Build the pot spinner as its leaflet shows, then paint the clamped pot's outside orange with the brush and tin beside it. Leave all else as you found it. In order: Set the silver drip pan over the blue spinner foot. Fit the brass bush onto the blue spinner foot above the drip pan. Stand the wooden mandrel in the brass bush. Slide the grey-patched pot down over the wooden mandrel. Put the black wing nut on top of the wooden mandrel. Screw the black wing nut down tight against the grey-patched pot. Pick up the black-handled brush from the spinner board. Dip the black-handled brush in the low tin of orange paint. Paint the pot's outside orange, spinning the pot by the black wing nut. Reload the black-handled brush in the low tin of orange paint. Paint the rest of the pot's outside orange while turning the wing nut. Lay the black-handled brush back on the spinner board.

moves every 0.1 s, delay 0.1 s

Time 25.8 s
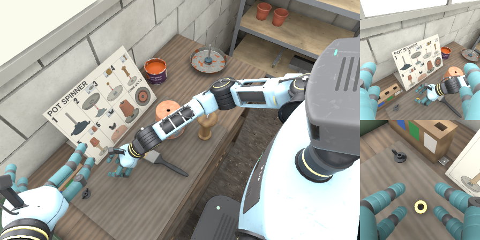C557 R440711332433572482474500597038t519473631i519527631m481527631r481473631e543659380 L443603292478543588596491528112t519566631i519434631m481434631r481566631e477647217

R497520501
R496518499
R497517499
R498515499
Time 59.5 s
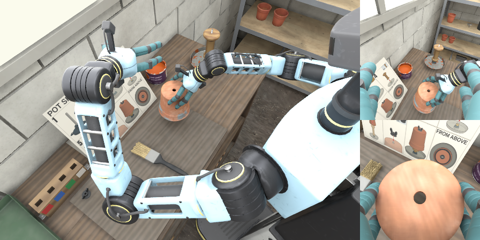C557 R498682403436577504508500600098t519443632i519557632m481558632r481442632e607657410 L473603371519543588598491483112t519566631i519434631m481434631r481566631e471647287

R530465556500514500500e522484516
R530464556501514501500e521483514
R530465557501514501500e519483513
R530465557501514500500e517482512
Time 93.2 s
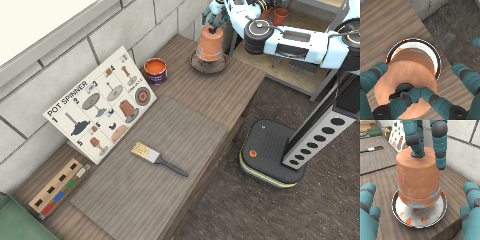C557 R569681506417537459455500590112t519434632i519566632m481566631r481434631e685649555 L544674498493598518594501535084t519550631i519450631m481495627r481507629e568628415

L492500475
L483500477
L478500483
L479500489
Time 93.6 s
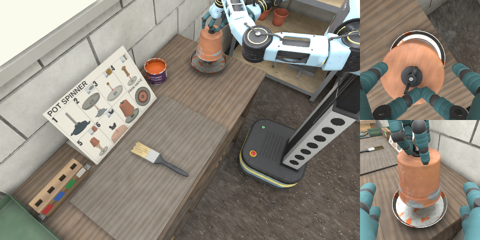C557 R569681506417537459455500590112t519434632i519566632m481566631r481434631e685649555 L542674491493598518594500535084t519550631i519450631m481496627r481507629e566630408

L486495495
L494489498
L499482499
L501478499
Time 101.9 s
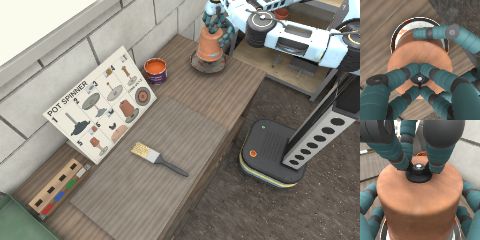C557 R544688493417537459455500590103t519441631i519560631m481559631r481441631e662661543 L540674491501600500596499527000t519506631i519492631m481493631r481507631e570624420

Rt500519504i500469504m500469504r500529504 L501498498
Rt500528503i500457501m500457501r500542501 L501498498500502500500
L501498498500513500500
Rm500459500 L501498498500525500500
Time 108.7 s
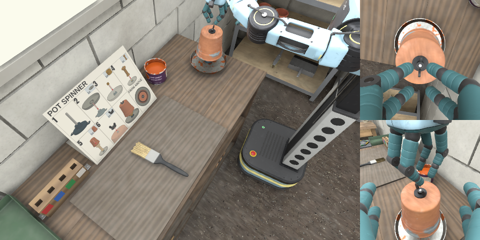C557 R558660500417537459455500590112t519434631i519566631m481566631r481434631e673649554 L540662491500600500407500537016t519516631i519484631m481484631r481516631e571621422

hold
B500503498
B500512493
B500526486
B500539479
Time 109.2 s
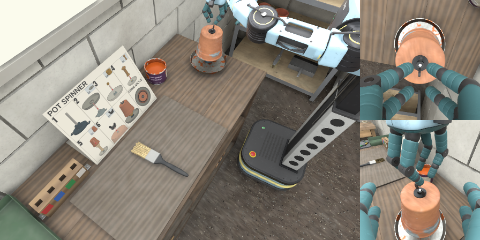C557 R558660500416537460457500590112t519434631i519566631m481566631r481434631e673649552 L540662491500600500407500538016t519516631i519484631m481484631r481516631e570621421

B500550473
R499499494 B500559468
B500564465
B501565464
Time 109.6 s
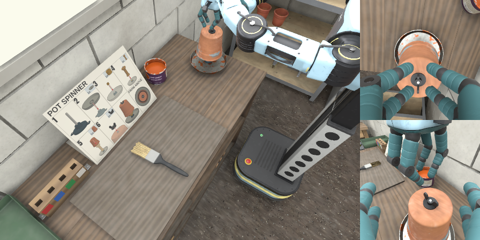C557 R553659489414537467464500593112t519434631i519566631m481566631r481434631e672649535 L534662481500600500411500545016t519516631i519484631m481484631r481516631e560622411

B501562465
B501558468
B500550473
B500539479
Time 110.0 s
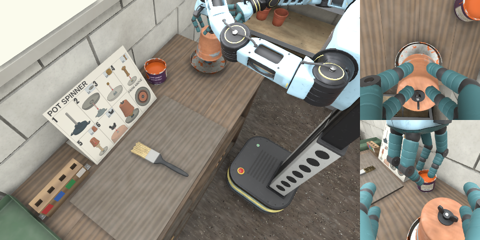C557 R547660478411537475473500596112t519434631i519566631m481566631r481434631e671649512 L527662473500600500416500554016t519516631i519484631m481484631r481516631e547621401

L502499500 B500525486
B500512493
hold
hold
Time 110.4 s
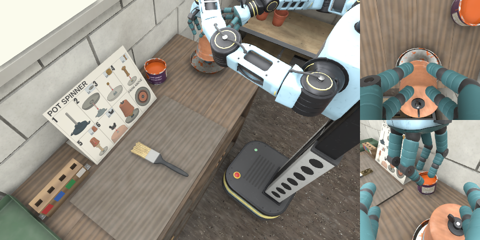C557 R544660474410538478477500597112t519434631i519566631m481566631r481434631e669649502 L524662469500600500418500557016t519516631i519484631m481484631r481516631e540621396

hold
hold
hold
hold
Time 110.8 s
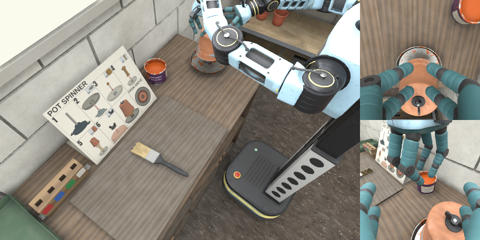C557 R545660475410537478477500597112t519434631i519566631m481566631r481434631e669649502 L525662470500600500418500557016t519516631i519484631m481484631r481516631e540621396

hold
hold
hold
hold
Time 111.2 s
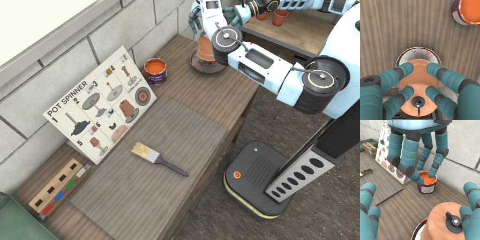C557 R545660475410537478477500597112t519434631i519566631m481566631r481434631e669649502 L524662470500600500418500557016t519516631i519484631m481484631r481516631e540621396

hold
L496504488500496500500t500505500i500495500m500495500r500505500
L491508477500492500500t500517500i500483500m500483500r500517500
L484515460500485500500t500523500i500477500m500477500r500523500
L479520448500481500500r500519500
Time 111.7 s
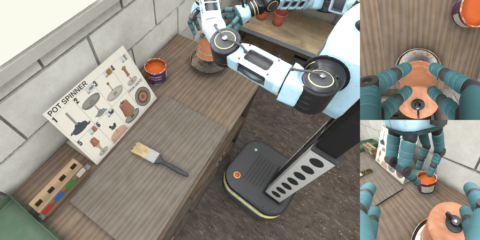C557 R545660475410537478476500597112t519434631i519566631m481566631r481434631e669649502 L524663468500600500416500554028t519522631i519478631m481478631r481521631e538623393

L475524440500477500500
L474525437500476499500
L474525437500476499500
L475525437499476499500
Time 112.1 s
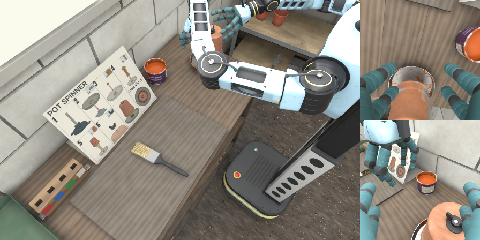C557 R545660475410537478476500597112t519434631i519566631m481566631r481434631e669649502 L516670450499600501405499533063t519540631i519461631m481461631r481539631e528630375

L474525438499475499500
L474525438499475499500
L474525437499475500500
L474525437499476500500
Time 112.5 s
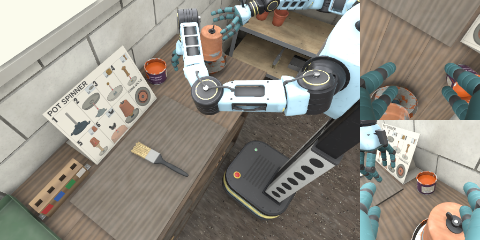C557 R545660475410537478476500597112t519434631i519566631m481566631r481434631e669649502 L507679430500600501400500505063t519540631i519460631m481460631r481540631e524635356

L475525437499476500500
L475525438500476500500
L475525439500476500500
L474525439500476500500
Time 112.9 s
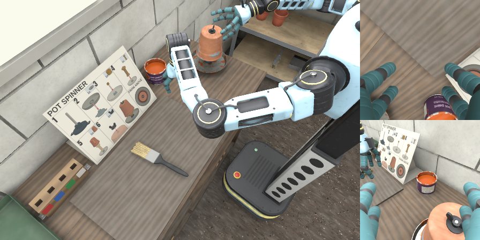C557 R545660475410537478476500597112t519434631i519566631m481566631r481434631e669649502 L499687410500600500403500477064t519540631i519460631m481460631r481540631e525636337

L474524439499476500500
L475524438499476500500
L475524438499476500500
L475524438500475500500
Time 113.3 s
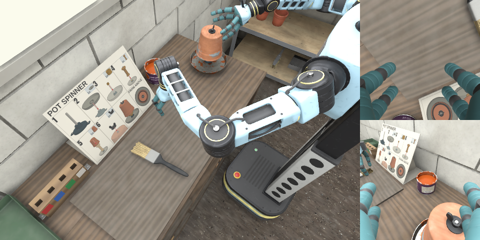C557 R544660475410537478476500597112t519434631i519566631m481566631r481434631e669649502 L490696390500600500412500452064t519540631i519460631m481460631r481540631e529635324

L475524439500476500500
L475524439500476500500
L475524440499476501500
L476523442499477501500
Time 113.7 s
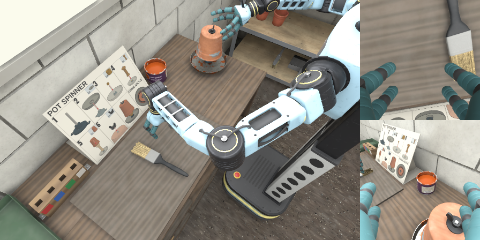C557 R544660475410537478476500597112t519434631i519566631m481566631r481434631e669649502 L481704369501600500429501429064t519540631i519460631m481460631r481540631e533633315

L480519451499481501500
L486514463500485501500
L492508478
hold
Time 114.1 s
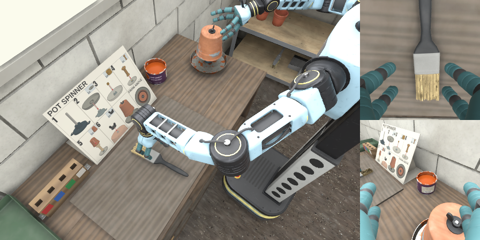C557 R544660475410538478477500597112t519434631i519566631m481566631r481434631e669649502 L474711352500600500447500415064t519540631i519460631m481460631r481540631e535633312

L500500497
hold
hold
L502499500
L503504501
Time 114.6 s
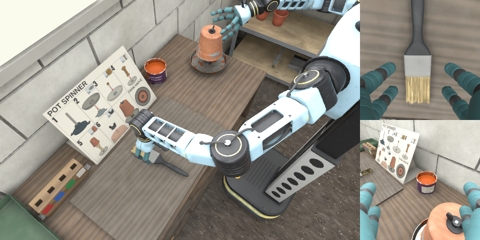C557 R544660475410538478477500597112t519434631i519566631m481566631r481434631e669649502 L473712350500600500451500413064t519540631i519460631m481460631r481540631e535633312

L504512502
L504520503
L503524502
L502524502
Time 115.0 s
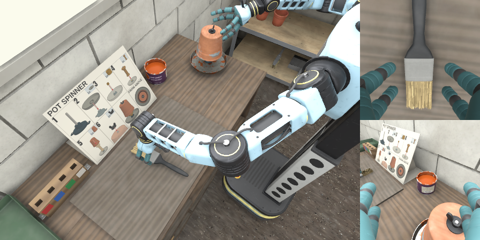C557 R544660475410538478477500597112t519434631i519566631m481566631r481434631e669649502 L473717350500600500451500413064t519540631i519460631m481460631r481540631e535634312

L502523501500500500500
L502518500
L502511500
hold
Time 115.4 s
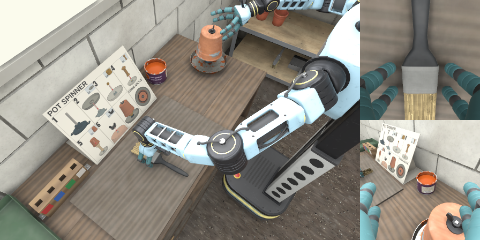C557 R544660475410538478477500597112t519434631i519566631m481566631r481434631e669649502 L474724350500600500451500413064t519540631i519460631m481460631r481540631e534638315

hold
hold
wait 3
L502498502
hold
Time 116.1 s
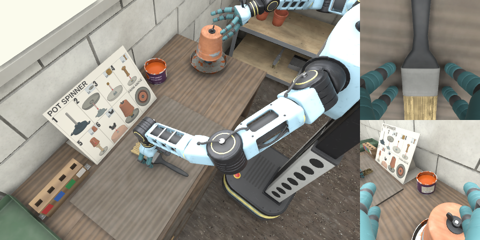C557 R544660475410538478477500597112t519434631i519566631m481566631r481434631e669649502 L474725350500600500450500413064t519540631i519460631m481460631r481540631e534638315

hold
hold
Lt500496500i500503500m500504500r500496500
L501500500t500495500i500505500m500505500r500495500
Lt500495500m500505500r500495500
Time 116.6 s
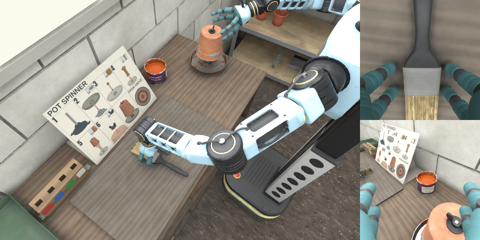C557 R544660475410537478477500597112t519434631i519566631m481566631r481434631e669649502 L474725351500600500450500413062t519539631i519461631m481461631r481539631e534638315

Lt500495500i500505500m500505500r500495500
Lt500495500i500505500m500505500r500495500
L502499500t500495500i500505500m500505500r500495500
Lt500495500i500505500m500505500r500495500
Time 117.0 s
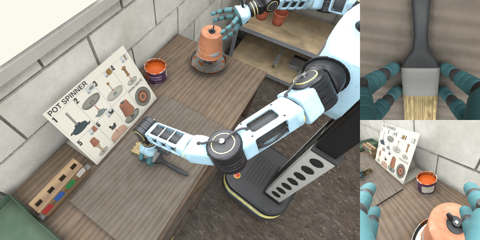C557 R544660475410538478477500597112t519434631i519566631m481566631r481434631e669649502 L474725351500600500450500413050t519533631i519466631m481467631r481533631e534638316

Lt500496499i500507499m500507499r500493499
R501500502502498498500t499512500i500488500m500488500r500512500 L502495500t500486497i500522495m500521495r500479495
R500500504505495494500 L501488500t500478493i500535488m500534488r500466488
R499501507508492490500t500510500i500489500m500489500r500510500 L501479500t500475492i500538485m500538485r500463485
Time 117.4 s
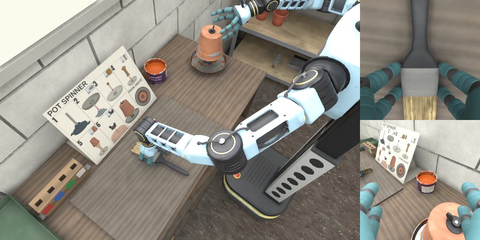C557 R544660475411539478476499597103t519441632i519560632m481560632r481440632e669649502 L474725351500600500450500413045t519530631i519469631m481469631r481531631e534638315

R499501508510490486500t500510499i500489499m500490499r500510499 L501472500
R499501509511489485500t500511500i500489500m500489500r500510500 L501470500
R499501509512488484500t500511500i500489500m500489500r500510500 L502473500
R499501510512488484500t500512500i500488500m500488500r500511500 L502480500500512500500
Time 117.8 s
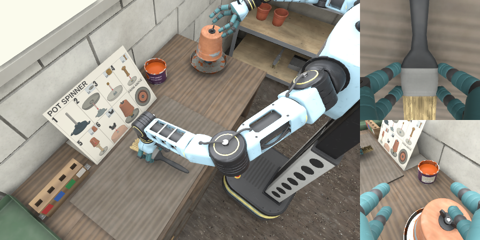C557 R544661478420554474464493593076t518454631i519547631m481547631r481452631e663644504 L474716351500600500450500413044t519529630i519469631m481469631r481530631e535635313

R498501510512488484500t500511500i500488500m500489500r500511500 L502488500500533500500
R498501509512489483500t500511500i500488500m500489500r500511500 L501494500500554500500
R498501509512489483500t500512500i500488500m500488500r500511500 L501497500500566500500
R498501509512489484500t500512500i500488500m500488500r500512500 L501499500500570500500
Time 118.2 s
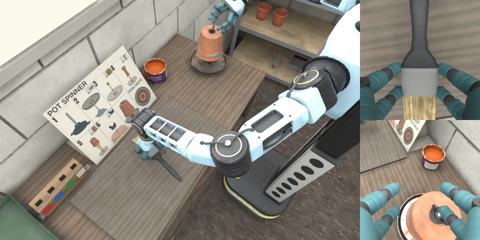C557 R543662481436571472450489586049t518468631i519533631m481534631r481465632e654639505 L474713351500600500421500438044t519529630i519469631m481469631r481530631e535633311

R498502510512488484500t500513500i500488500m500488500r500513500 L502499500500571500500
R498501509512488484500t500506500i500488500m500488500r500513500 L502499500500571500500
R498502509513488484500t500506500i500494500m500494500r500507500 L502498500500571500500
R498501509513488484500i500495500m500495500r500507500 L501499500500571500500
